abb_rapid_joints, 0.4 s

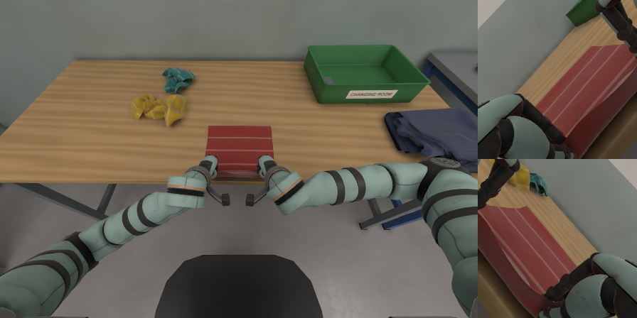R joints 60 45 -78 131 41 -107 126, 421 -71 40, 22 5 -97, 97 12 22, 0, tips 13 30 107, 21 42 105, 2 43 108. L joints 29 29 -47 130 30 -107 90, 421 74 39, 21 -5 -98, -97 11 -22, 0, tips 12 -31 106, 14 -43 106, 3 -43 106. Torso joints 224. Base. Head 0 48. Camera 146 0 535, 55 0 -84, 0 -100 0
T_ROB_R: MoveAbsJ [60.0,45.3,-78.3,130.9,41.3,-107.2,126.4], vmax, fine, tool0;
T_ROB_R: g_MoveTo 0.0;
T_ROB_R: Set_thumb [13.3,30.4,106.5];
T_ROB_R: Set_index [20.6,41.8,105.4];
T_ROB_R: Set_middle [2.4,42.8,107.7];
T_ROB_L: MoveAbsJ [28.5,29.4,-46.7,130.3,29.7,-107.4,89.9], vmax, fine, tool0;
T_ROB_L: g_MoveTo 0.0;
T_ROB_L: Set_thumb [12.0,-31.3,105.8];
T_ROB_L: Set_index [14.0,-43.3,105.6];
T_ROB_L: Set_middle [3.4,-43.1,106.4];
Set_torso [224.0];
Set_base [0.0,0.0,0.0];
Set_head [0.0,48.1];

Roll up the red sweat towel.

T_ROB_R: MoveAbsJ [65.9,46.8,-73.0,124.1,62.2,-98.9,117.1], vmax, fine, tool0;
T_ROB_R: Set_thumb [14.3,56.4,97.5];
T_ROB_R: Set_index [15.9,28.7,99.8];
T_ROB_R: Set_middle [4.0,32.7,102.2];
T_ROB_L: MoveAbsJ [32.9,22.8,-35.8,123.0,54.6,-122.3,88.8], vmax, fine, tool0;
T_ROB_L: g_MoveTo 0.6;
T_ROB_L: Set_thumb [14.5,-53.1,97.7];
T_ROB_L: Set_index [16.6,-29.1,100.5];
T_ROB_L: Set_middle [3.5,-35.6,102.3];
Set_base [-0.1,0.0,0.0];
Set_head [-0.1,48.1];
